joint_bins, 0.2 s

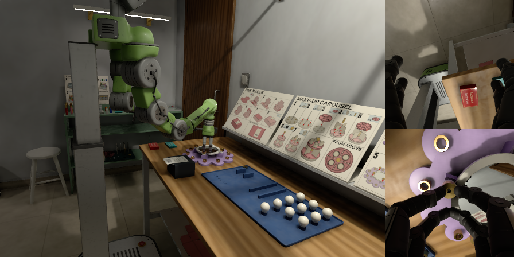R joints -29 19 24 67 125 143 91, 513 42 73, -1 1 -100, 47 88 0, 10, tips 17 -12 144, 18 14 145, -18 4 146, -18 -5 145. L joints 63 -17 82 50 117 152 -144, 268 564 151, 0 0 -100, 95 -31 0, 126, tips 18 74 147, 18 -74 147, -18 -74 147, -18 74 147. Torso joints 705. Base. Camera -130 -1120 539, 41 88 -25, 91 -42 4

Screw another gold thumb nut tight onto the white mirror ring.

128 128 128 128 128 128 128 0 128 128 128 128 128 128 128 128 128 128 128 128 128 128 128 128 128 128 128 255 128 128 128 128 128 128 128 128 128 128 128 128 128 128 128 128
